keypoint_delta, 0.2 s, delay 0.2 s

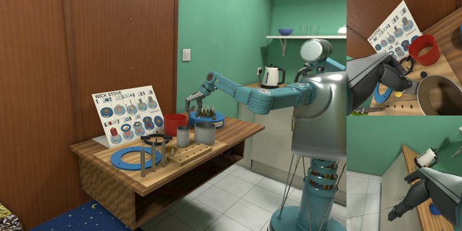R 988 288 1896, 0 100 0, -18 0 98, 96, tips 15 -12 123, 21 106 124, 4 106 125. L 111 368 1259, 0 100 0, 94 0 -33, 11, tips 15 -28 125, 15 -65 125, 7 -44 74. Base. Camera 538, 0 29 96, 100 -2 0

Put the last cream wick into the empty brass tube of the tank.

R500500500500500501499500501 L453513406503500499495500502t500500500i500500500m500500500 B500500500
